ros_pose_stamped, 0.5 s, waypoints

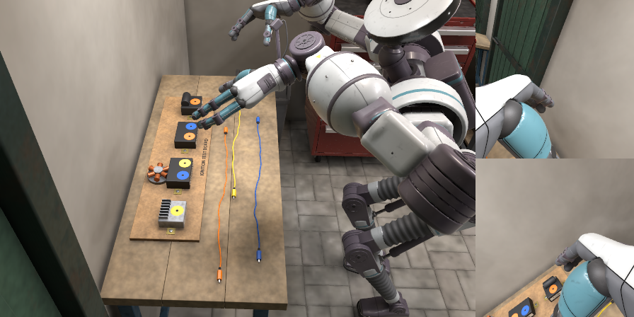R 612 -131 282, 33 75 -57, 86 -49 -14, 119, tips 21 -14 152, 30 130 154, 6 130 155. L 624 352 360, 81 -11 -58, -19 -98 -7, 119, tips 21 14 152, 30 -130 154, 6 -130 154. Base. Camera 417 1175 972, 13 -72 -68, -98 -18 1
right_pose: {position: {x: 0.6117, y: -0.1309, z: 0.2823}, orientation: {x: -0.781, y: -0.419, z: -0.365, w: 0.285}}
right_gripper: {position: 0.1190}
right_thumb: {thumb_x: 0.0212, thumb_y: -0.0135, thumb_z: 0.1519}
right_index: {index_x: 0.0300, index_y: 0.1296, index_z: 0.1536}
right_middle: {middle_x: 0.0057, middle_y: 0.1303, middle_z: 0.1545}
left_pose: {position: {x: 0.6235, y: 0.3525, z: 0.3597}, orientation: {x: 0.882, y: -0.100, z: 0.461, w: 0.011}}
left_gripper: {position: 0.1190}
left_thumb: {thumb_x: 0.0214, thumb_y: 0.0135, thumb_z: 0.1519}
left_index: {index_x: 0.0299, index_y: -0.1295, index_z: 0.1536}
left_middle: {middle_x: 0.0058, middle_y: -0.1300, middle_z: 0.1545}
base: {forward: 0.0000, left: 0.0000, turn_left: 0.000}

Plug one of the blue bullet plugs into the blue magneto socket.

right_pose: {position: {x: 0.6081, y: -0.1269, z: 0.2845}, orientation: {x: -0.781, y: -0.419, z: -0.365, w: 0.285}}
left_pose: {position: {x: 0.6196, y: 0.3567, z: 0.3606}, orientation: {x: 0.882, y: -0.100, z: 0.461, w: 0.011}}
base: {forward: -0.0587, left: 0.0537, turn_left: 0.127}
